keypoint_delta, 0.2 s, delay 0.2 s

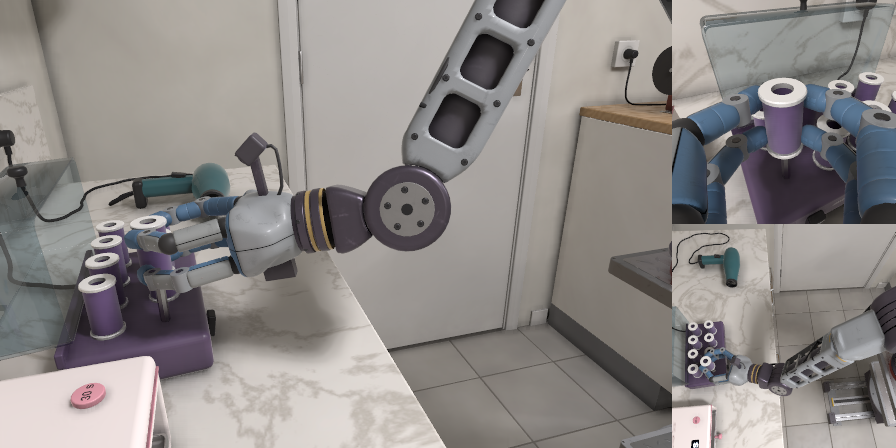R -185 196 438, -98 18 7, 8 0 100, 23, tips 18 -20 146, 18 19 145, -18 20 146, -18 -20 146. Camera 1146, -1 37 93, 100 2 0

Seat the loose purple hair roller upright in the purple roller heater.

R500521500501499514498499484t500512496i500485495m500483494r500518493
